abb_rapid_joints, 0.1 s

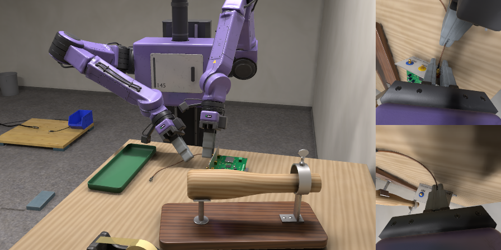R joints 111 20 58 114 34 31 -148, 479 100 30, 43 63 -65, -88 16 -44, 2. L joints 160 -2 13 126 -28 -13 129, 485 162 45, 41 -4 -91, -91 9 -41, 15. Torso joints 621. Camera 1478 274 511, -92 -16 -35, -17 99 -1
T_ROB_R: MoveAbsJ [111.1,20.2,58.5,114.1,34.2,31.4,-147.7], vmax, fine, tool0;
T_ROB_R: g_MoveTo 1.7;
T_ROB_L: MoveAbsJ [159.6,-1.6,13.2,126.1,-27.5,-12.8,128.8], vmax, fine, tool0;
T_ROB_L: g_MoveTo 15.0;
Set_torso [621.0];

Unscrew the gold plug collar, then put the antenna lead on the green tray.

T_ROB_R: MoveAbsJ [111.0,20.1,58.5,113.9,34.2,31.3,-147.7], vmax, fine, tool0;
T_ROB_R: g_MoveTo 2.7;
T_ROB_L: MoveAbsJ [159.4,-1.3,13.4,125.6,-27.1,-14.2,128.9], vmax, fine, tool0;
T_ROB_L: g_MoveTo 14.7;
